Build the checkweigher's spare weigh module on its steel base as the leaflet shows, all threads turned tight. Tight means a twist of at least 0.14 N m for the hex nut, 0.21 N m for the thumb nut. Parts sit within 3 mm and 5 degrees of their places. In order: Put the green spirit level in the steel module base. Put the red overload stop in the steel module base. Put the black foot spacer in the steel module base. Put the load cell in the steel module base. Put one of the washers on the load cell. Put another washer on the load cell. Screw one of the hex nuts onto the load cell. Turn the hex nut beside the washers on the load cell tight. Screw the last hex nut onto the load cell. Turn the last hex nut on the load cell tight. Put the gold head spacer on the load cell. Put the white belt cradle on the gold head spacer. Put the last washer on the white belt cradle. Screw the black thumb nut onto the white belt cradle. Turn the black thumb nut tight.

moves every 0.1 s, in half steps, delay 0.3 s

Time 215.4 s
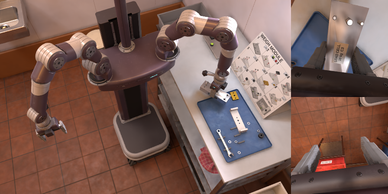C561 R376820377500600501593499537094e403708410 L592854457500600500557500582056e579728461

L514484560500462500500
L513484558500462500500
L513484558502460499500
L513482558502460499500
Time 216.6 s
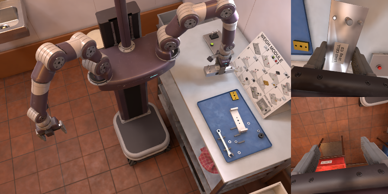C561 R376820378500600501593499537094e403708410 L601846494500600499476501597056e580723491

L513484558500462500500
L516484559500462500500
L516484559502462499500
L516484559502462499500
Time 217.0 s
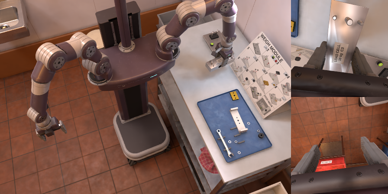C561 R376820378500600501593499537094e403708410 L604844506500600499449500586056e578722499

L513482558502462499500
L513482558502460499500
L515482557502460499500
L513484558500462500500
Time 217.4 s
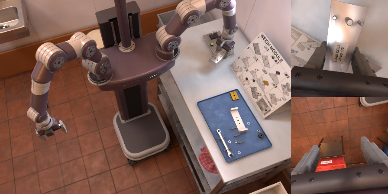C561 R377820378500600501593499537094e403708410 L607842519500600499427500569056e577723506

L516482559500462500500
L513484558502462499500
L515482557502462499500
L512482556500462500500
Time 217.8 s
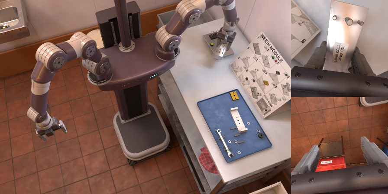C561 R377820378500600501593499537094e403708410 L610839531500600499411500545056e576724513

L515482557502462499500
L512484556502462499500
L512482556502462499500
L513482558502462499500
